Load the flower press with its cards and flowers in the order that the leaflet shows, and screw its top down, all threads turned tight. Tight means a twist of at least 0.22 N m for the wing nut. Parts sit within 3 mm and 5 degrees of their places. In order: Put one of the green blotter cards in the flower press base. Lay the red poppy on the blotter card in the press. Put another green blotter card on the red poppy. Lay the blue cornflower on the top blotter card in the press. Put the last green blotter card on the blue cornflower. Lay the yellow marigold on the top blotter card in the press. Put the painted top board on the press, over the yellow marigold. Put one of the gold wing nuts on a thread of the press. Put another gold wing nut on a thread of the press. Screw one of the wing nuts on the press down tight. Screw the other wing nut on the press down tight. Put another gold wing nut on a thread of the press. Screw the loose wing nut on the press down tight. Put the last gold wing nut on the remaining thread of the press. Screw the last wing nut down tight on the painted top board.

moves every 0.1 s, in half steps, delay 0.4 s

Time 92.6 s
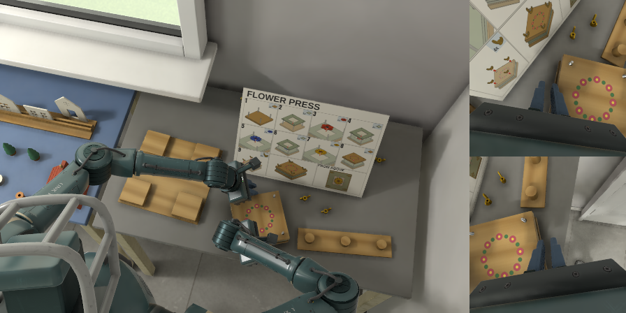C565 R523828340549587509517500401013e554754294 L515830383548587512520503402014e416764374

R501500490 L497498510
R502500494 L498500508
hold
hold
hold
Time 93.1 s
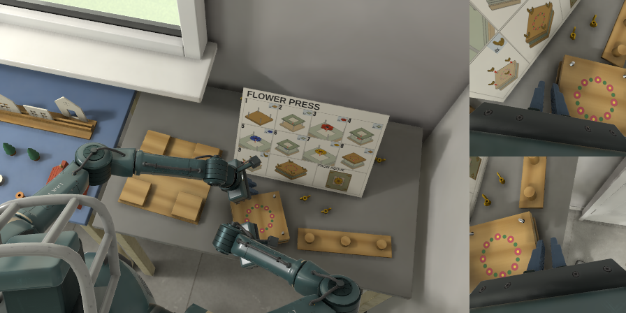C565 R524828338549587510518501402014e555754292 L515830384548587511519502402014e416764374

R500492500 L501494498
R501482498 L501484498
R505470497502502501500 L497470501
R511462497501504504518 L493460502500498500500
R526466498501506509500 L478458504501492498500
R542476499502510515500 L459462510501484498518
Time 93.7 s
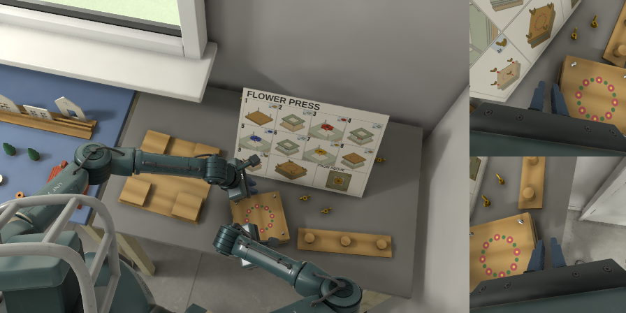C565 R524827338549587510518501402014e555754291 L515829384548587511519502402014e416764375

R561492500504516520500 L436474516501474496500
R575504501505520525500 L418482520501466496500
R582510501504522526500e513480433 L402492524501460496500
R581512502504522528500 L395496526504458495500
R581514502506522529500 L392498525504458495500
